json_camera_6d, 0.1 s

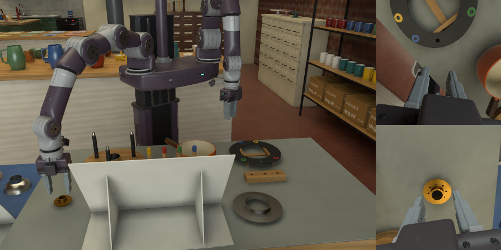R -425 212 1032, 1 92 38, -99 5 -10, 50. L 181 -42 1340, 1 92 39, -66 30 -69, 31. Base. Camera 645, -1 -92 -38
{"right": {"position": [-0.425, 0.212, 1.032], "rotation": [0.112, 0.379, -0.919, -0.994, 0.050, -0.100], "gripper": 0.050}, "left": {"position": [0.181, -0.042, 1.340], "rotation": [0.752, 0.252, -0.610, -0.659, 0.296, -0.691], "gripper": 0.031}, "base": [0.000, 0.000, 0.000]}

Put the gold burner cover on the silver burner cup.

{"right": {"position": [-0.424, 0.219, 1.035], "rotation": [0.111, 0.377, -0.919, -0.994, 0.049, -0.100], "gripper": 0.050}, "left": {"position": [0.181, -0.042, 1.340], "rotation": [0.752, 0.252, -0.609, -0.660, 0.297, -0.691], "gripper": 0.031}, "base": [0.000, 0.000, 0.000]}
